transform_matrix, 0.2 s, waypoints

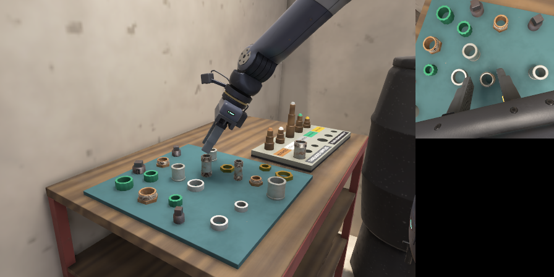R 611 64 916, 41 28 -87, 56 -83 0, 42. Base. Camera 204 628 1168, 55 -77 -32, -81 -59 0
matrix: 0.718 0.563 0.409 0.611 0.487 -0.827 0.282 0.064 0.497 -0.004 -0.868 0.916; gripper: 0.042
base: 0.000 0.000 0.000

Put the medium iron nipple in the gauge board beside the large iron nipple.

matrix: 0.717 0.559 0.415 0.609 0.482 -0.829 0.283 0.065 0.503 -0.003 -0.865 0.896
